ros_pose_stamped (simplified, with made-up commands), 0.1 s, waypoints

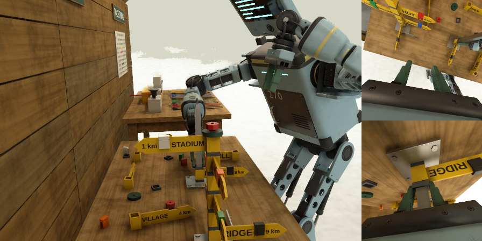R 520 -52 86, 21 56 -80, -93 37 1, 35. L 429 296 454, 27 -9 -96, -30 -95 1, 47. Base. Camera 1137 1162 610, -39 -89 -23, -91 41 -4
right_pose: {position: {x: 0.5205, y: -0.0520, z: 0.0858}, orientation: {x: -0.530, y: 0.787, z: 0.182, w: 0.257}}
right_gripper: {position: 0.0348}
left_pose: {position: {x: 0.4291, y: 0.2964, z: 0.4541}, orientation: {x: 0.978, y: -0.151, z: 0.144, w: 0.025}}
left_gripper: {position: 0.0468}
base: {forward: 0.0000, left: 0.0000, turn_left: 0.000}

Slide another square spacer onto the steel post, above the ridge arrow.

right_pose: {position: {x: 0.5214, y: -0.0530, z: 0.0828}, orientation: {x: -0.530, y: 0.788, z: 0.181, w: 0.256}}
right_gripper: {position: 0.0468}
left_pose: {position: {x: 0.4295, y: 0.2963, z: 0.4536}, orientation: {x: 0.978, y: -0.151, z: 0.144, w: 0.025}}
base: {forward: 0.0005, left: 0.0004, turn_left: 0.001}
